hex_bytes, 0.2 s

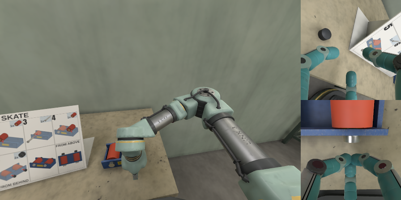R -61 467 238, -2 98 17, 93 9 -36, 0, tips 0 -7 146, 6 4 147, -7 3 147. L -757 422 54, 16 51 85, 6 -86 50, 42, tips 0 29 146, 25 -14 147, -26 -14 146. Base. Camera 514, 0 48 88, 100 0 0

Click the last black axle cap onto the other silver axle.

800800800800800800FFF8008008008008008008008008008FB71077574884B813B44800800800800800800800800800800800800
